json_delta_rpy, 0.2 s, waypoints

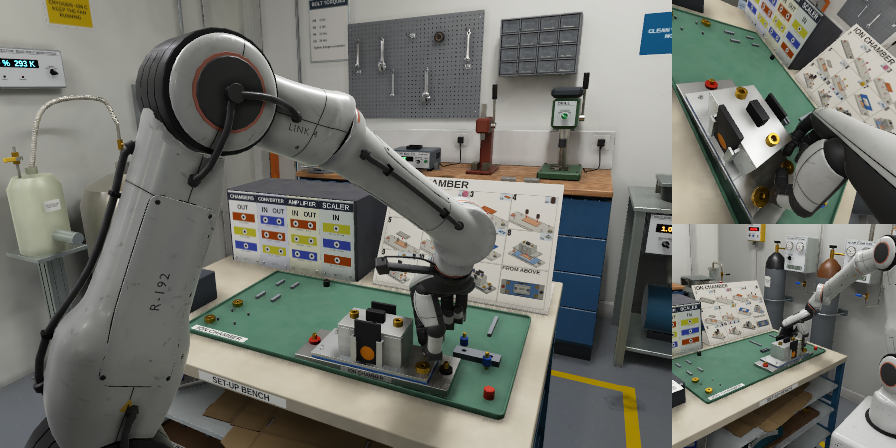R 593 -175 31, -6 -3 -100, 92 39 -7, 12, tips 24 43 155, 25 90 157, 9 62 102, -14 57 90, -30 55 82. Base. Camera -168 -343 491, 88 40 -27, 40 -91 -3

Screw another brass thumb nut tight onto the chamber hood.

{"arm": {"position": {"x": -4.3, "y": -13.9, "z": 0.5}, "rotation": {"roll": 0.2, "pitch": 0.0, "yaw": -0.2}, "grip": 0.07, "thumb": {"thumb_x": 0.6, "thumb_y": 2.3, "thumb_z": 0.1}, "index": {"index_x": 0.0, "index_y": -0.2, "index_z": 0.0}, "middle": {"middle_x": 0.0, "middle_y": 0.2, "middle_z": 1.3}, "ring": {"ring_x": -0.1, "ring_y": 0.2, "ring_z": 1.2}, "little": {"little_x": 0.4, "little_y": 0.6, "little_z": 1.3}}, "base": {"forward": 0.1, "left": 0.1, "turn_left": 0.0}}
